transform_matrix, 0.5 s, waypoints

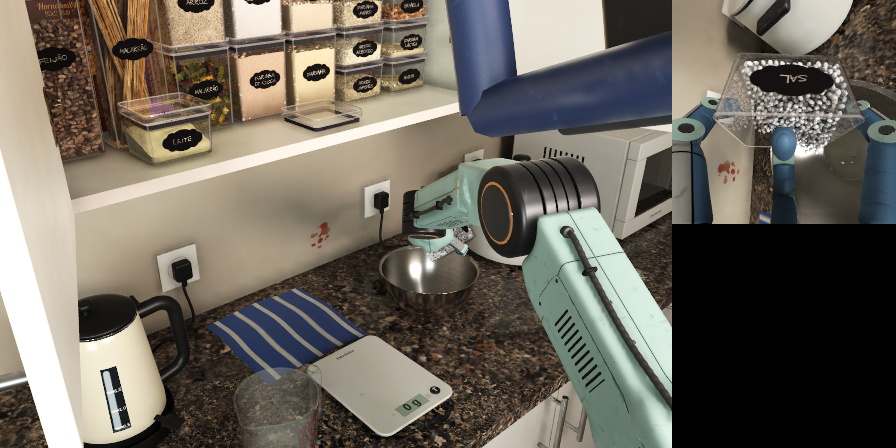R 700 -424 166, 50 -67 -55, -42 37 -83, 77, tips 0 -57 146, 51 34 147, 19 -11 106. Camera -46 415 719, 71 -56 -43, -62 -78 -2
matrix: -0.759 -0.419 0.499 0.700 -0.644 0.367 -0.671 -0.424 0.098 -0.831 -0.548 0.166; gripper: 0.077; thumb: 0.000 -0.057 0.146; index: 0.051 0.034 0.147; middle: 0.019 -0.011 0.106

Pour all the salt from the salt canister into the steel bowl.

matrix: -0.684 -0.487 0.543 0.700 -0.667 0.118 -0.735 -0.411 0.294 -0.865 -0.406 0.167; gripper: 0.062; thumb: 0.000 -0.043 0.145; index: 0.036 0.014 0.146
